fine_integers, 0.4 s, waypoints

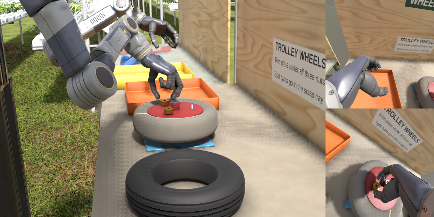R 416 -26 124, 0 0 -100, 99 -15 0, 32, tips 16 26 123, 23 72 125, 6 73 124, -10 40 65, -21 39 59. L 463 295 239, 23 -64 -73, -96 -28 -6, 63, tips 15 -8 124, 21 -86 125, 4 -86 125, -12 -87 122, -28 -89 109. Base. Camera 285 -1257 457, 9 95 -29, 99 -11 -3
41560,-2619,12426,-23785,-20516,47,3171,1580,2574,12325,2331,7216,12464,617,7274,12442,-994,4004,6491,-2114,3940,5872,46263,29517,23949,20601,-15911,8648,6348,1480,-756,12441,2099,-8612,12548,417,-8596,12502,-1236,-8735,12152,-2803,-8866,10944,0,0,0

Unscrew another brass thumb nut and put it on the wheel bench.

41573,-2619,10624,-23787,-20515,37,2734,1489,2219,12423,2333,6179,12565,649,6218,12540,-994,4004,6591,-2114,3940,5972,46260,29510,23957,20606,-15916,8643,6384,1510,-742,12433,2095,-8604,12543,417,-8572,12504,-1240,-8738,12151,-2800,-8866,10954,2,0,1
